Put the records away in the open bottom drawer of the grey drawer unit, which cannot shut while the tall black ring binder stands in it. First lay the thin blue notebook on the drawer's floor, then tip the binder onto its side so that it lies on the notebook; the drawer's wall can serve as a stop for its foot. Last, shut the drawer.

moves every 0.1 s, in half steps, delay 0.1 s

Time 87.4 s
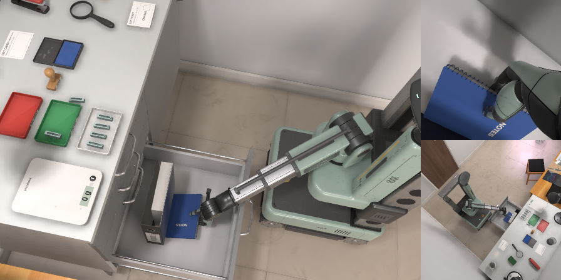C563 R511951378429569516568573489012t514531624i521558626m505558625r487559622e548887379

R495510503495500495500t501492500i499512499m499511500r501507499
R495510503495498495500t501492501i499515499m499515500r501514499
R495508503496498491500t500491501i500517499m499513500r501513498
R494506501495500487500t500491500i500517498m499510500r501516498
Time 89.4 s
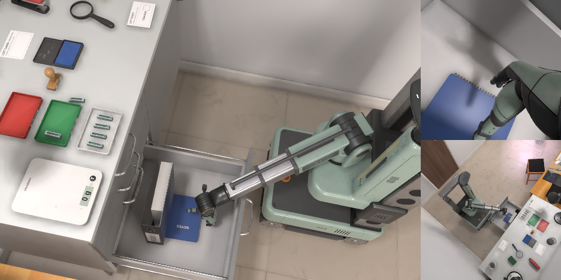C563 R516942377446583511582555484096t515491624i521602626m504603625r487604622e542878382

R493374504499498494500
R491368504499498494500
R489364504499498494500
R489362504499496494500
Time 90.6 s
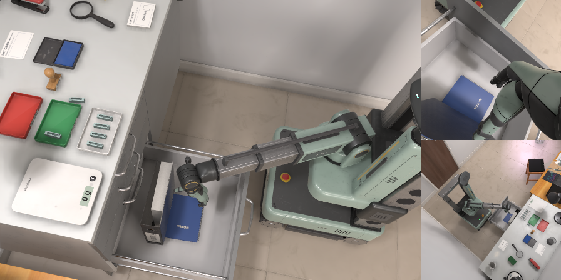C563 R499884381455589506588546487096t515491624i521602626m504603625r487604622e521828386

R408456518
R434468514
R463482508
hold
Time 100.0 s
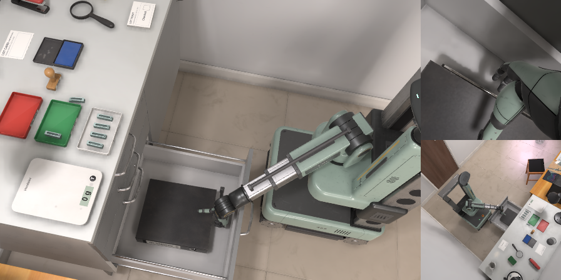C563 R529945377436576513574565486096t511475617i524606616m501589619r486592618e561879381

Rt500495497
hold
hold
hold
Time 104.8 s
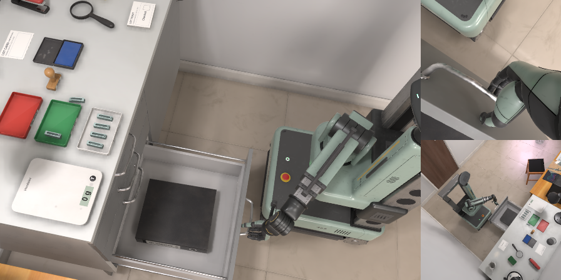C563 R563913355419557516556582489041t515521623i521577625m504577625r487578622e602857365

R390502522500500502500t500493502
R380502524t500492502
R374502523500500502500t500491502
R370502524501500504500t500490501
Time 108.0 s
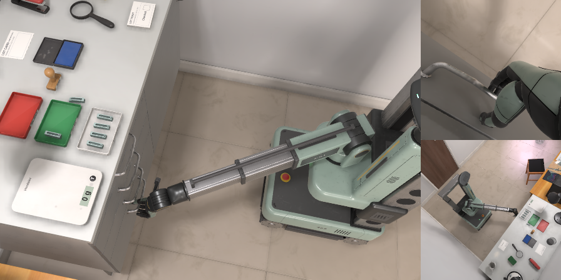C563 R449913377415550517549587491042t515520624i521577625m504577625r487578622e501861375

R492502502t500494501
Rt499493501
R500502500t499488501i500503500m500503500r500503500
R512502499t499483501i500506500m500507500r500506500
R534500495t499477500i500509500m500510500r500509500
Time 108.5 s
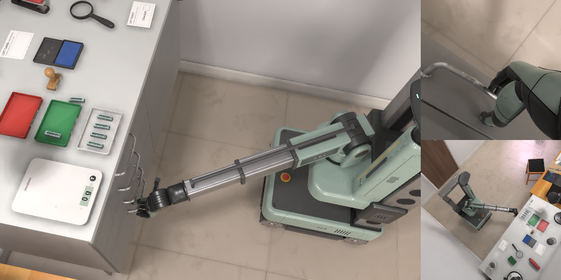C563 R449914377415550517549587491047t515518624i521580626m504580625r487581622e501861375

R561494489t500474499i500511500m500511500r500511500
R588484483t501479498i500511500m500511500r500511500
R608470481t501493500i500511500m500511500r500511500
R619456480t500501501
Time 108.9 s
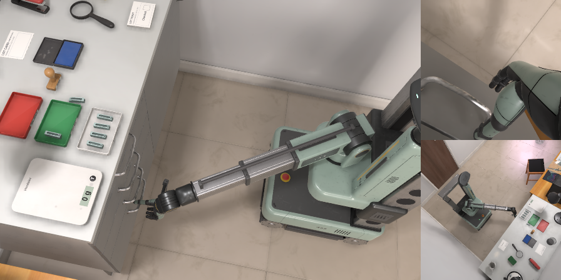C563 R462912374415550517549587491088t515491623i521594626m504593625r487594622e513859374

R622444480t500505501
R610444480
R587454485t500502500
R557472490
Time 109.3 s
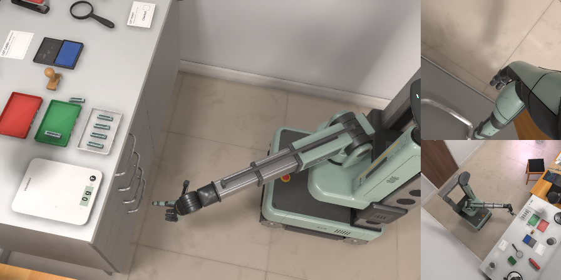C563 R481903371415550517549586491087t515496624i521597626m504597625r487598622e532851372

R530484496
hold
hold
hold
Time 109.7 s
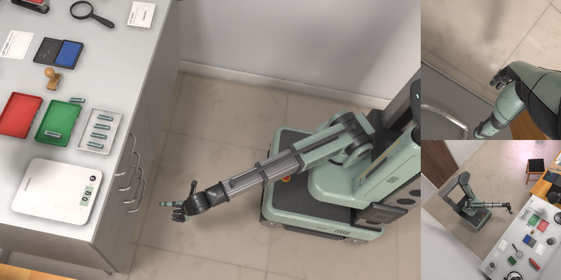C563 R484901370415550517549586491086t515496624i521597626m504597625r487598622e536850371

hold
hold
hold
hold
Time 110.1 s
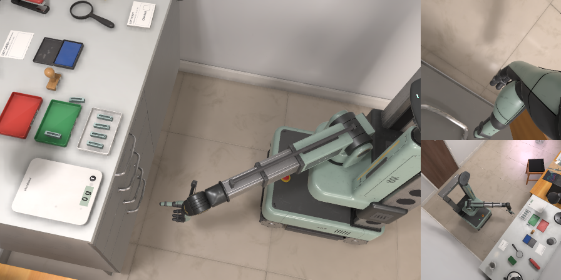C563 R484901370415550517549586491086t515496624i521597626m504597625r487598622e536850371

hold
hold
hold
hold
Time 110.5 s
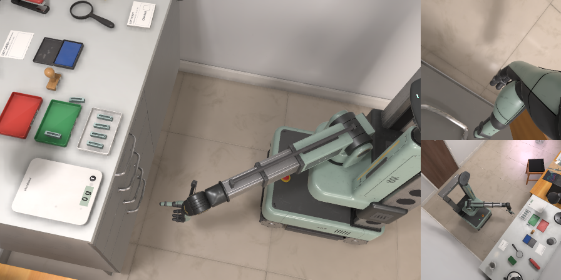C563 R484901370415550517549586491086t515496624i521597626m504597625r487598622e536850371

done
